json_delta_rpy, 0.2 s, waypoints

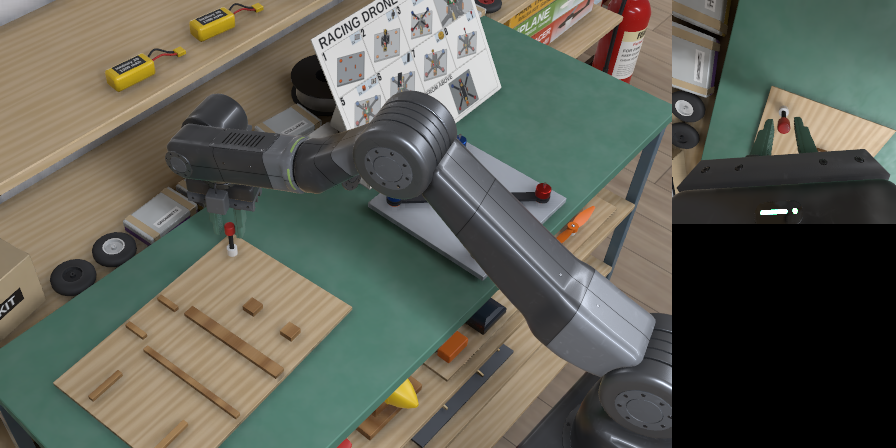R 748 130 933, -1 0 -100, -86 -52 1, 28. Base. Camera -73 733 2004, 47 -50 -73, -72 -70 1

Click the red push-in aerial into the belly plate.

{"arm": {"position": {"x": 0.3, "y": -0.6, "z": -1.5}, "rotation": {"roll": 0.0, "pitch": -0.1, "yaw": 0.0}}, "base": {"forward": 0.1, "left": 0.2, "turn_left": 0.0}}
